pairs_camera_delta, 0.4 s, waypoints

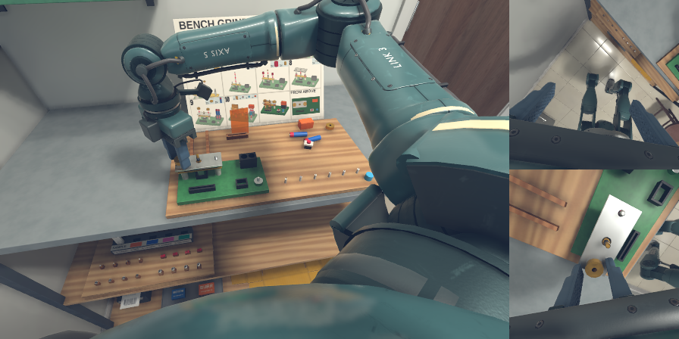R -166 -25 510, 0 70 72, 74 48 -46, 34. L -360 22 120, 0 70 72, 76 -46 45, 110. Base. Head -40 46. Camera 441, 0 -70 -72

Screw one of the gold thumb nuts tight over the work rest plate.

R: position x=+0 y=+0 z=+0 rotation rx=-0.1 ry=-35.5 rz=-36.6 | L: position x=+0 y=+0 z=+0 | base forward=+0 left=+0 turn_left=+0.0
